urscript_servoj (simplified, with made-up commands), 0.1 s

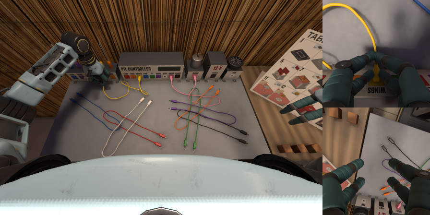R joints 67 122 -55 135 109 -91 -90, 261 -416 213, 0 0 -100, -30 95 0, 40, tips 18 -28 131, 19 28 131, -19 28 131, -19 -28 131. L joints 52 48 -51 86 64 -96 -63, 524 310 43, 2 0 -100, 0 100 0, 0, tips 18 2 130, 19 -6 131, -19 -10 130, -19 11 131. Torso joints 713. Base. Head 0 63. Camera 116 0 542, 45 0 -89, 0 -100 0
right: servoj([1.1615, 2.1353, -0.9580, 2.3606, 1.9099, -1.5929, -1.5773])
right: rq_move(164)
right: set_thumb([0.018, -0.028, 0.131])
right: set_index([0.019, 0.028, 0.131])
right: set_middle([-0.019, 0.028, 0.131])
right: set_ring([-0.019, -0.028, 0.131])
left: servoj([0.9068, 0.8433, -0.8839, 1.4945, 1.1230, -1.6686, -1.0938])
left: rq_move(255)
left: set_thumb([0.018, 0.002, 0.130])
left: set_index([0.019, -0.006, 0.131])
left: set_middle([-0.019, -0.010, 0.130])
left: set_ring([-0.019, 0.011, 0.131])
set_torso([0.713])
set_base([0.000, 0.000, 0.0000])
set_head([-0.0010, 1.1010])

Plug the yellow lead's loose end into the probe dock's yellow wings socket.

right: servoj([1.1634, 2.1390, -0.9591, 2.3625, 1.9111, -1.5923, -1.5792])
right: rq_move(165)
right: set_thumb([0.018, -0.029, 0.131])
right: set_ring([-0.019, -0.029, 0.131])
left: servoj([0.9075, 0.8480, -0.8813, 1.5044, 1.1264, -1.6744, -1.0895])
left: set_thumb([0.019, 0.015, 0.128])
left: set_index([0.019, -0.011, 0.126])
left: set_middle([-0.019, -0.012, 0.127])
left: set_ring([-0.019, 0.012, 0.127])
set_base([0.000, 0.000, -0.0001])
